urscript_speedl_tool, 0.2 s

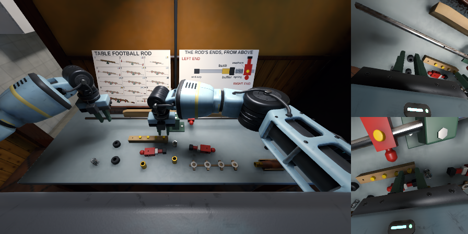R -57 465 341, 0 100 1, 100 0 0, 28. L -330 404 374, 1 100 1, 98 -1 17, 24. Base. Head 0 46. Camera 1430, 0 72 69, 100 0 0

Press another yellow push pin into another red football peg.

speedl(in_tool([-0.015, -0.004, 0.030, 0.00, 0.00, 0.00]), a=5) # right
rq_move(189) # right
speedl(in_tool([0.000, 0.000, 0.000, 0.00, 0.00, 0.00]), a=5) # left
rq_move(199) # left
set_base([0.000, 0.000, 0.00])
set_head([0.00, 0.00])
